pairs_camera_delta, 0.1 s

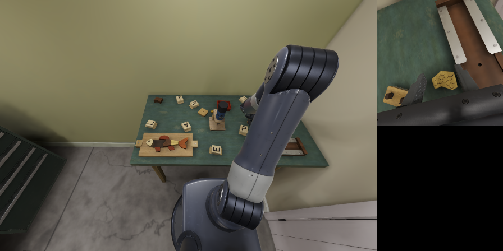R 414 22 745, 60 48 64, -4 81 -58, 57. Base. Camera 673, 0 -58 -81

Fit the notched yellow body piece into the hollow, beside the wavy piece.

position x=+3 y=+8 z=+10 rotation rx=+0.0 ry=+0.3 rz=+0.4 | base forward=+0 left=+0 turn_left=+0.0
